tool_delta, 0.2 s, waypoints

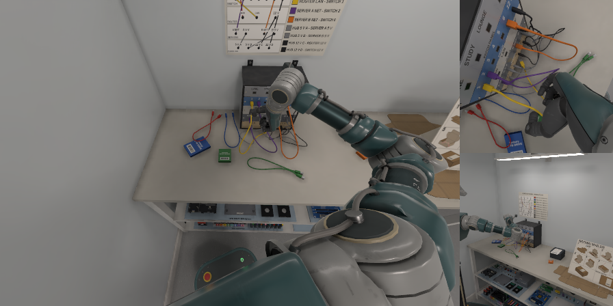R 102 443 471, -63 66 40, 72 69 -1, 22, tips 17 22 106, 17 73 108, 6 43 74, -10 40 66, -21 39 59. Base. Camera 632, 0 82 57, 100 0 0

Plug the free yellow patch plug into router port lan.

R512497505502505502501t500500500i500500500m500500500r500500499l500500500 B500500500
